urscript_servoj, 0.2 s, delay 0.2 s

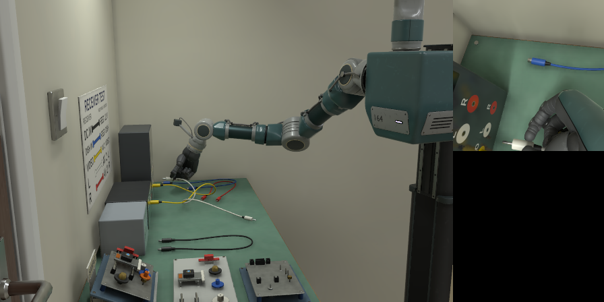R joints 10 51 14 68 44 -66 101, 524 -621 56, 69 30 -65, -20 -79 -58, 0, tips 16 35 107, 19 56 110, 6 45 63, -10 43 56, -22 42 51. Torso joints 727. Base. Camera 874 922 495, -34 -92 -21, -94 35 -1
servoj([0.1788, 0.8942, 0.2404, 1.1786, 0.7606, -1.1491, 1.7581])
rq_move(254)
set_thumb([0.016, 0.035, 0.107])
set_index([0.019, 0.056, 0.110])
set_middle([0.006, 0.045, 0.063])
set_ring([-0.010, 0.043, 0.056])
set_little([-0.022, 0.042, 0.051])
set_torso([0.727])
set_base([0.000, 0.000, 0.0000])

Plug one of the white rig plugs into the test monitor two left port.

servoj([0.2427, 0.8816, 0.2005, 1.1156, 0.7348, -1.1296, 1.7529])
rq_move(255)
set_thumb([0.020, 0.054, 0.095])
set_index([0.023, 0.037, 0.095])
set_middle([0.006, 0.046, 0.061])
set_ring([-0.010, 0.044, 0.054])
set_little([-0.022, 0.043, 0.049])
set_base([0.000, 0.000, 0.0001])
